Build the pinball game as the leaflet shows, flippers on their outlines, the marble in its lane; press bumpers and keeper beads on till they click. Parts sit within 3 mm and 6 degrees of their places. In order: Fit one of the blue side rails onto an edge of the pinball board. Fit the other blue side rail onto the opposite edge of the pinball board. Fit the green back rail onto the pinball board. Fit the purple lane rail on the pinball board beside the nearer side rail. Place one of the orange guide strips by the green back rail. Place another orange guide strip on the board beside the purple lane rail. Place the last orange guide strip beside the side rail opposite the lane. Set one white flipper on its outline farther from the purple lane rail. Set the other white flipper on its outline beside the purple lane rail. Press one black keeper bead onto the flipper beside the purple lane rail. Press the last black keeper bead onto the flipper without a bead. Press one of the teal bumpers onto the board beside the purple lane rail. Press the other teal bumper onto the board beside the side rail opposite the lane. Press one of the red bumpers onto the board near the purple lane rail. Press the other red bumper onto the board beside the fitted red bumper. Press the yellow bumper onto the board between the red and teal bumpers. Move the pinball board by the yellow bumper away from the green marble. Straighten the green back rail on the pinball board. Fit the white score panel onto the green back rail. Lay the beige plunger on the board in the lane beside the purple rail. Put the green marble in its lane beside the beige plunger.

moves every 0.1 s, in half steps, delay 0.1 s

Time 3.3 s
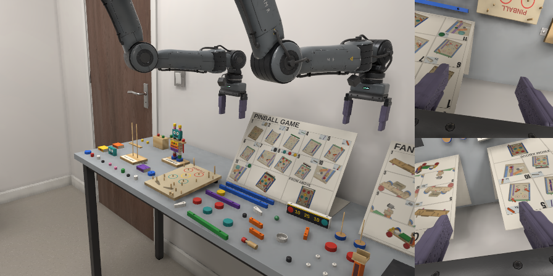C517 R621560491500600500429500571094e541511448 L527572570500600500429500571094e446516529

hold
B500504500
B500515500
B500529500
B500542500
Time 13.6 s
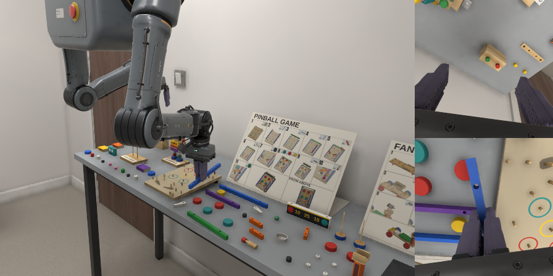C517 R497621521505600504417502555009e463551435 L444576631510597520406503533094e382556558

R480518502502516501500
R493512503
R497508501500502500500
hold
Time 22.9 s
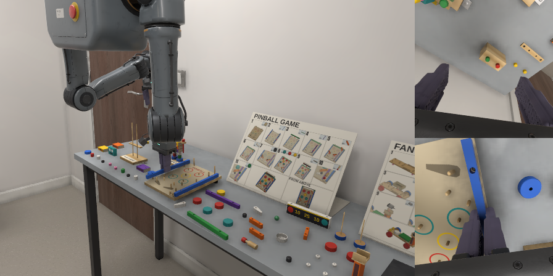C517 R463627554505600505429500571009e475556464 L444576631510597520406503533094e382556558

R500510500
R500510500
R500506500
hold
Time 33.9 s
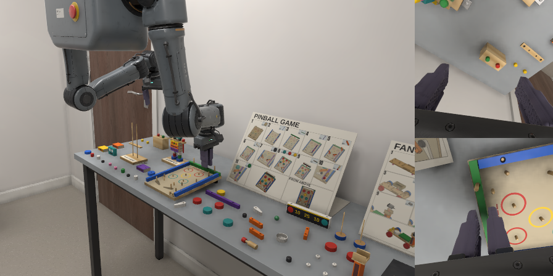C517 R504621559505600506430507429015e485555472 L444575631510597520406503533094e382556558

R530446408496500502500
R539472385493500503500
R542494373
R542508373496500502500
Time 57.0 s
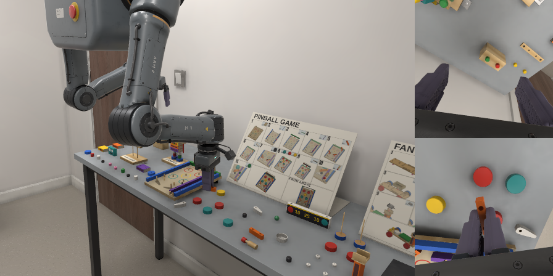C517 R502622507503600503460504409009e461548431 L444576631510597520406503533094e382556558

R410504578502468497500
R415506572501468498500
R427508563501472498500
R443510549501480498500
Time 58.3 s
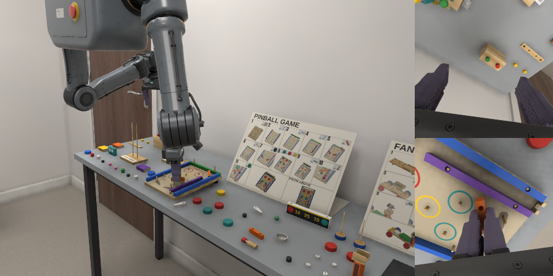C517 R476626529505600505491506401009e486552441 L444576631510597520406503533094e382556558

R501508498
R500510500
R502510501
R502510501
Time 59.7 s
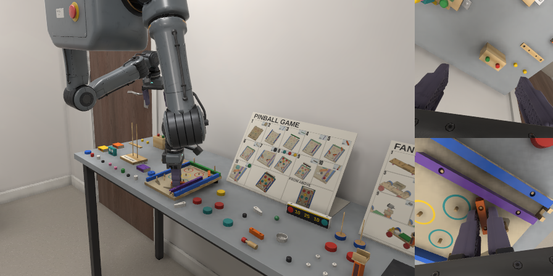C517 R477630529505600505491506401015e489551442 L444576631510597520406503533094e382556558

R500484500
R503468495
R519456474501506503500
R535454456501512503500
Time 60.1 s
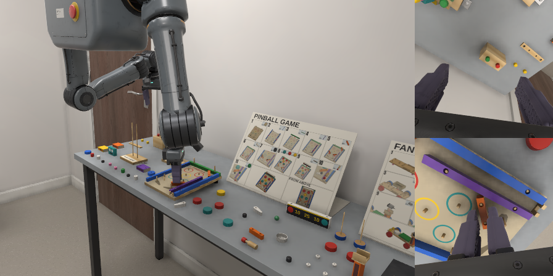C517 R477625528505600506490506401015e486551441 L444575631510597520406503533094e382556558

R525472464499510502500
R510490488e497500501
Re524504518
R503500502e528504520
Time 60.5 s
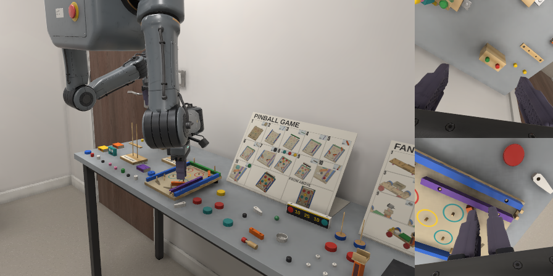C517 R482620522504600505485506401015e478550434 L444576631510597520406503533094e382556558

R498502499498500499500e525504520
Re528504523
Re533502523
Re539500525
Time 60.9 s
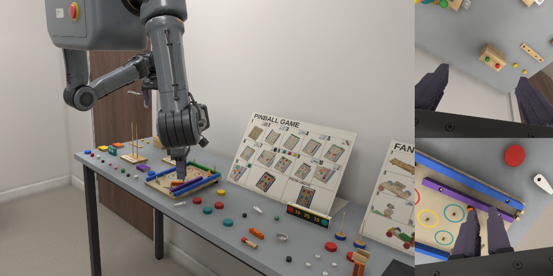C517 R482620522505600505485506401015e486551438 L444576631510597520406503533094e382556558

R507500493499502502506e543494518
R535494460499512502500e530486479
R566488426498522503500e525472438
R578488407498526503500e537456419
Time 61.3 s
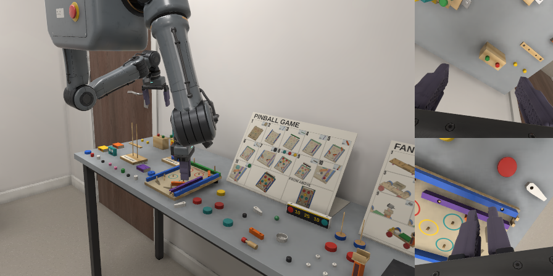C517 R487619517504600504478505403015e494549439 L444575632510597520406503533094e382556558

R581492409499526502500e543446416
R582496412500528504500e538440417
R580498411500528504500e532434423
R581500409499526502500e528432430
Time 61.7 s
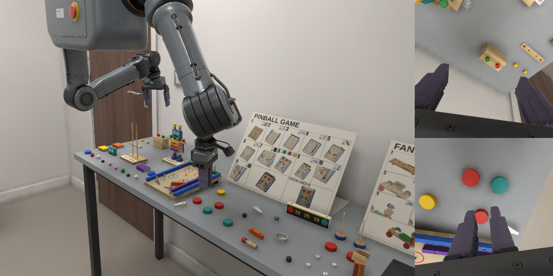C517 R505617496502600503458504409021e503537421 L444575631510597520406503533094e382556558

R581504409499526502500
R580508411499528502500
R582510412499526502500
R578514414499526502500
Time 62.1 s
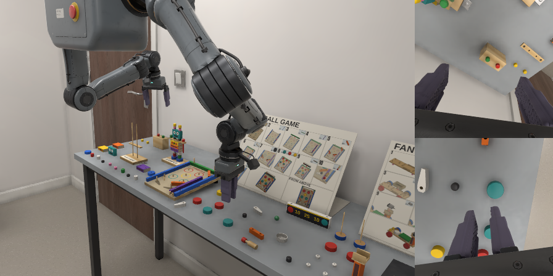C517 R523618476501600502440502420021e508522407 L444576631511597520406504533094e382556558

R573518418499524502500e505464477
R562524432497520501500
R546528449497516501500
R528526470500510500500
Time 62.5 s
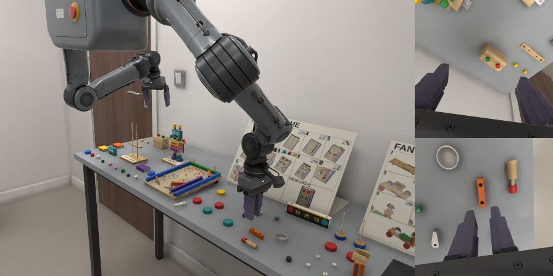C517 R538623459500600500427500431021e510514402 L444576631511597520406504533094e382556558

R512520484500504500500
R503512495
R500504500
hold
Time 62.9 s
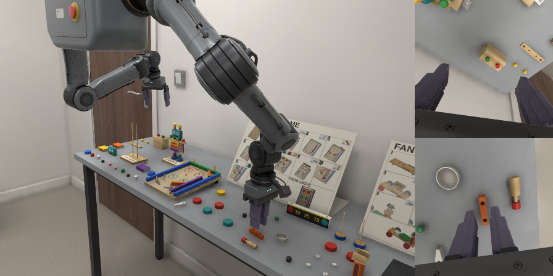C517 R541626457500600500425500434021e510515402 L444576631510597520406503533094e382556558

hold
R500512500500506500500
R501526503500512500500
R499532502
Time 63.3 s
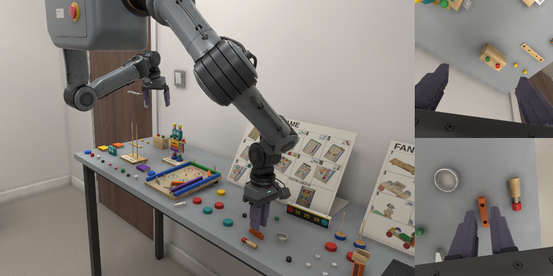C517 R541628456500600500423500436021e510516402 L445576631510597520406503533094e382556558

R502530501501504498500
R501522498
R500514500
hold
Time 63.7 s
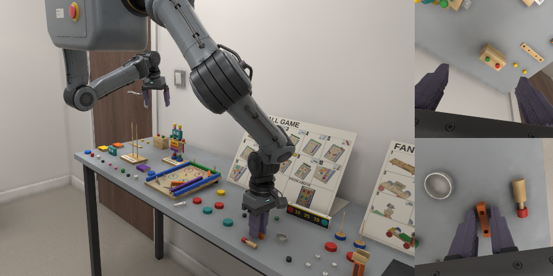C517 R541634456500600501421501438021e508520405 L444576631510597520406503533094e382556558

hold
R500500500500500500479
hold
hold
hold
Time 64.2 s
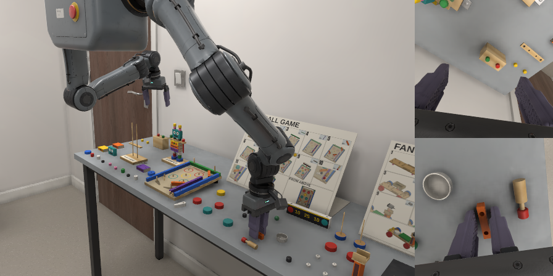C517 R541635457500600501421501438019e507520405 L444576631510597520406503533094e382556558

hold
hold
hold
hold
R500484500
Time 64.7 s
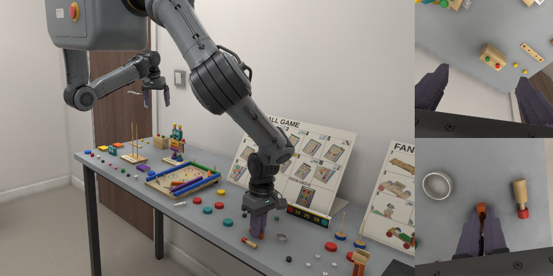C517 R541635457500600501421501438009e507520405 L444576631510597520406503533094e382556558

R497466505
R474460531500506500500
R447464559500512500500
R427474579500514500500
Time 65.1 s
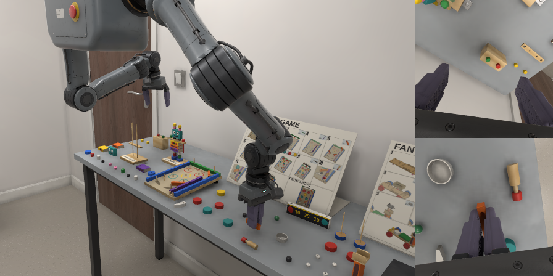C517 R537628461501600501419501441009e508518403 L445576631511597520406504533094e382556558

R420482586501516498500
R417488590501518498500e458558533
R416490591503518499500e454564542
R418492593503518499500e455564549
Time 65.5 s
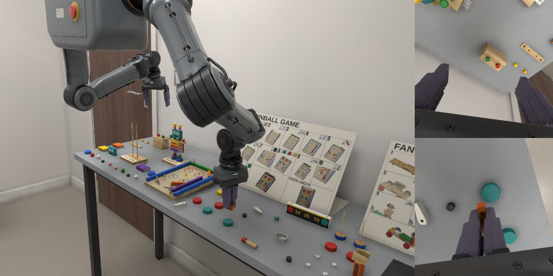C517 R519624480502600501412502452009e501528408 L444576631510597520406503533094e382556558

R419494591503518499500e452562557
R417496590503518499500e447558561
R416498591501516498500e446552563
R417498590501516498500e456542562
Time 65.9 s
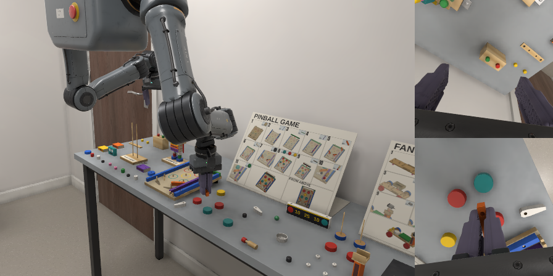C517 R501623501503600503407504465009e490541420 L444576631510597520406503533094e382556558

R419498591503518499500
R419500591503518499500
R417502590503518499500
R418502588504518500500
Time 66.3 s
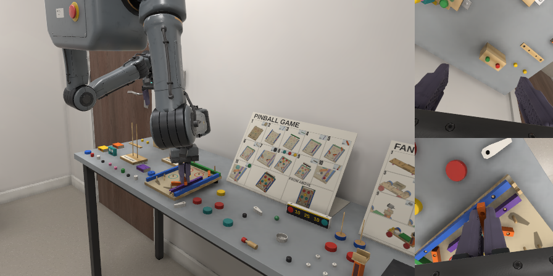C517 R482622521504600503403505478009e483550434 L444576631510597520406503533094e382556558

R423504584504516500500
R436506571503512499500
R450506556502510501500
R469508535502506501500
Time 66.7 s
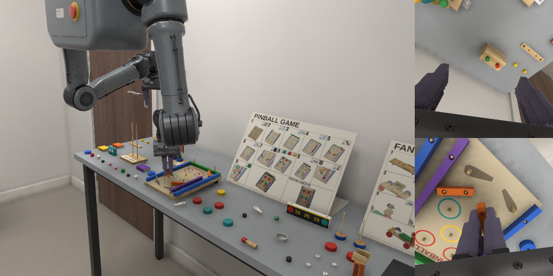C517 R466624539505600505401506489009e485554450 L444576631510597520406503533094e382556558

R485510516500504500500
R494508506500502500500
R496504502
hold
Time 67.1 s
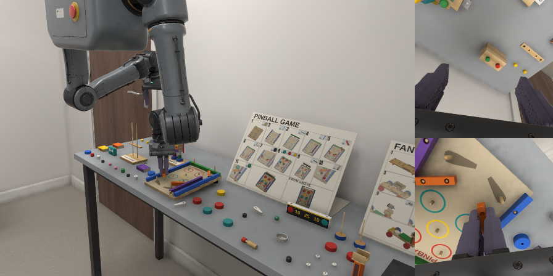C517 R463625542505600505401505492009e484555456 L444576631510597520406503533094e382556558

hold
hold
R502504501
R502508501
R502510501
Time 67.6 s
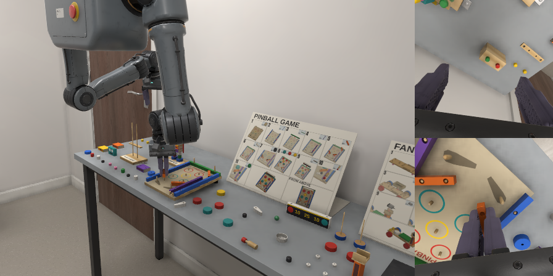C517 R463626542505600505401505492009e485555456 L444576631510597520406503533094e382556558

R500510500
R500510500
R500512500
R500510500
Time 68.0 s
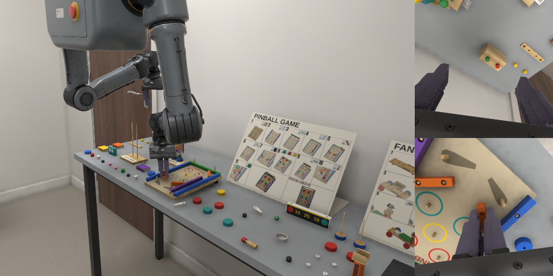C517 R463628542505600505401505492009e486554457 L444576631510597520406503533094e382556558

R502510501
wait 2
R500500500
hold
R500500500500500500510
R500500500500500500506
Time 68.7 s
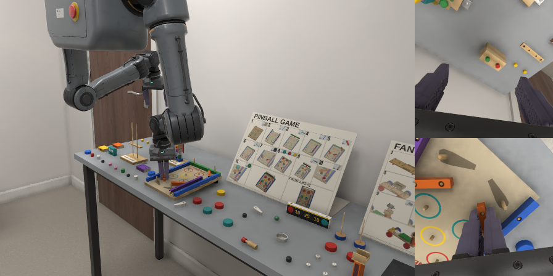C517 R463630543505600505401505492009e487554458 L444576631510597520406503533094e382556558

hold
hold
hold
hold
R500496500
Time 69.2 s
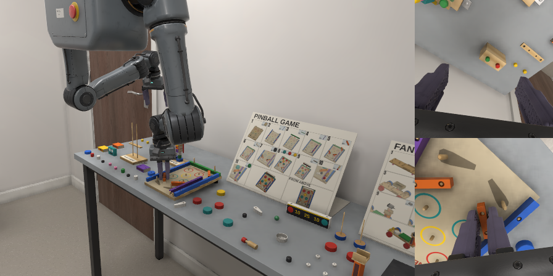C517 R463630543505600505401505492015e487554458 L444576631510597520406503533094e382556558

R498482499
R503466495500500500510
R538462474500496500500
R576468451499490502500
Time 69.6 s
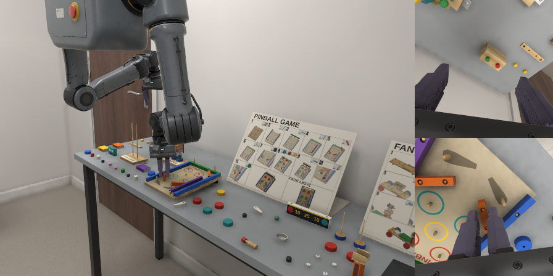C517 R464626542505600505401505492015e485555456 L444576631510597520406503533094e382556558

R602478436497488501500
R610488435497486501500
R612494436497486501500e460496473
R613498434497486501500
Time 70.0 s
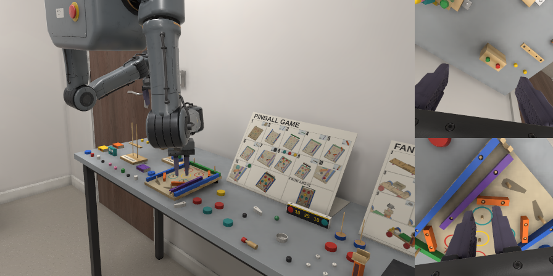C517 R484621530503600504402504483025e477553443 L444576631511597520406504533094e382556558

R615500433496486500500
R614502432496486500500
R613504434496486502500e468508536
R613506434496488502500e468510551
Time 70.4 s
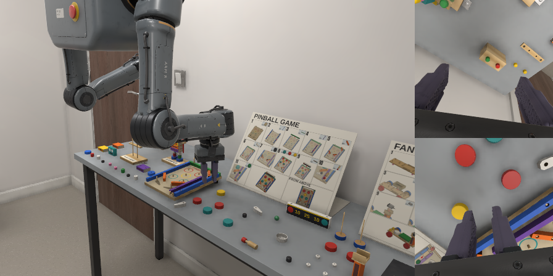C517 R509620515503600503404503472025e471553443 L444576631511597520406503533094e382556558

R607510435497488501500e496508547
R608512438497486501500e526506533
R593514445497488501500e547502511
R575518460498492499500
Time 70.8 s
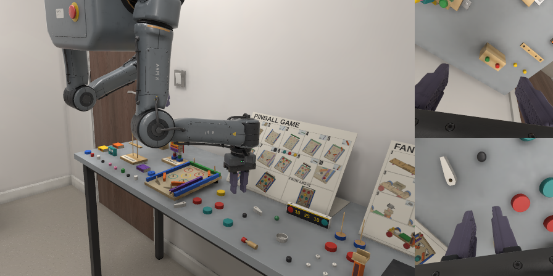C517 R533623500500600501407501462025e469555454 L444576631511597520406503533094e382556558

R549520474498494499500
R526516485
R509510496
hold
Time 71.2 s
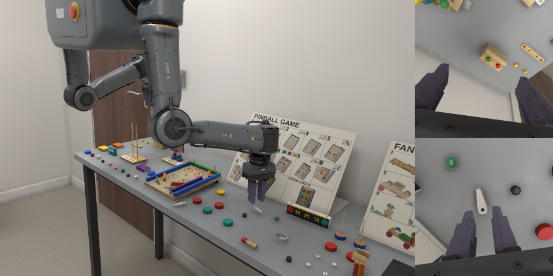C517 R545627493500600500409500458025e479554450 L445576631511597520406503533094e382556558

R500500500
hold
R500502500
R499512502
R499522502
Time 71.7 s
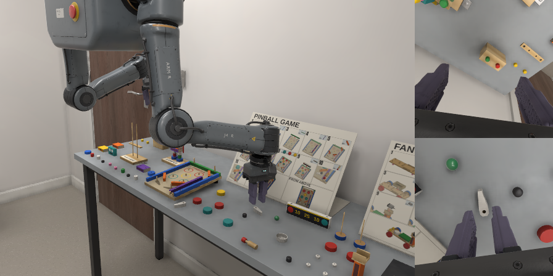C517 R545627493500600500409500458025e480554449 L444576631510597520406503533094e382556558

R501528498
R501528498
R500522500
R500514500
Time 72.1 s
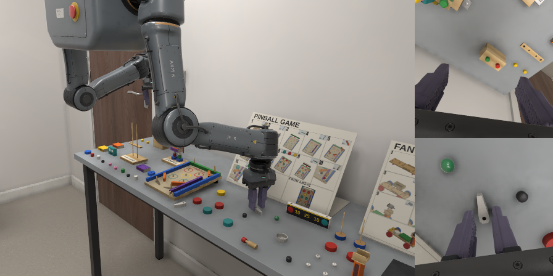C517 R545633493500600500409500458025e483553444 L444576631510597520406503533094e382556558

hold
hold
R501500503502500501475
hold
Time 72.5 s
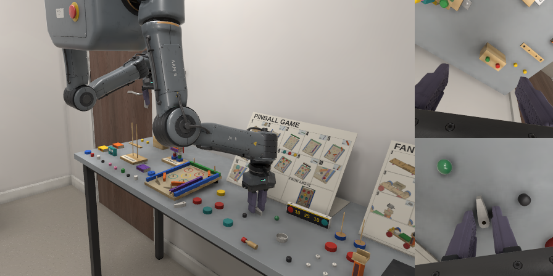C517 R545635493500600500409500458025e484553443 L444576631510597520406503533094e382556558

hold
hold
hold
hold
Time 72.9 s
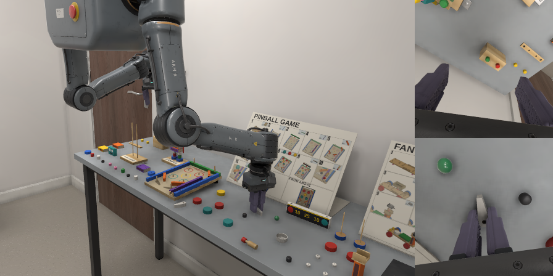C517 R545635493500600501409500458013e484553444 L444576631510597520406503533094e382556558

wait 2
R500484500
R494466501
R466458516
R432458533
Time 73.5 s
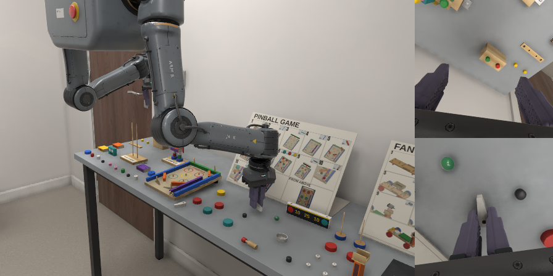C517 R544630494500600501409500458013e482553446 L445576631511597520406503533094e382556558

R408468544501498498500
R398478549
R394486552501500498500
R392490555
